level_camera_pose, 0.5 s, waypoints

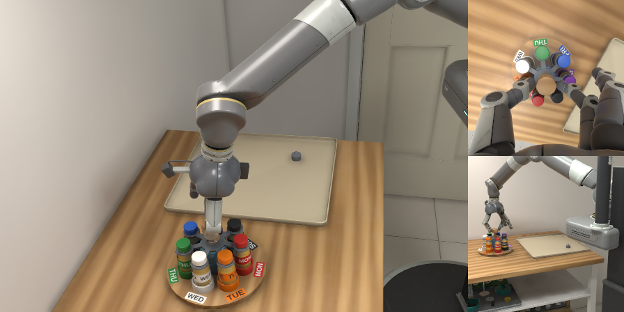R -108 715 804, -18 98 3, -8 -5 100, 40, tips 0 -32 175, 30 94 176, 0 31 178, -30 101 174. Camera 864, -5 57 82, 100 8 0
R473679451482598503492495600040t500500500i500500500m500500500r500500500

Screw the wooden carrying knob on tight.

R473680451496600500485499599045t500497500i500524486m500502500r500517488
